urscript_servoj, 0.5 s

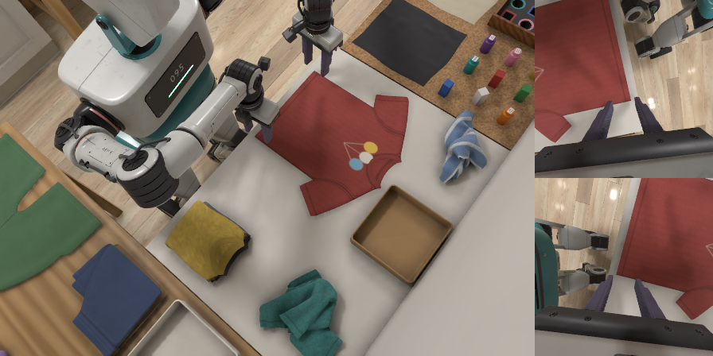R joints 120 6 -103 107 -63 73 6, 320 37 58, 0 0 -100, 100 -3 0, 51. L joints 133 66 -123 125 -73 87 -50, 353 288 60, 0 0 -100, -97 22 0, 50. Torso joints 219. Base. Camera 692 -330 1065, -26 25 -93, 85 52 -10
servoj([2.0899, 0.1040, -1.7983, 1.8691, -1.1053, 1.2818, 0.0964]) # right
rq_move(154) # right
servoj([2.3135, 1.1597, -2.1427, 2.1839, -1.2724, 1.5148, -0.8641]) # left
rq_move(156) # left
set_torso([0.219])
set_base([0.000, 0.000, 0.0000])

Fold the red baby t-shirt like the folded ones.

servoj([2.1005, 0.0614, -1.8097, 1.8609, -1.0956, 1.2551, 0.2267]) # right
servoj([2.3057, 1.1874, -2.1463, 2.2160, -1.2943, 1.5142, -0.7582]) # left
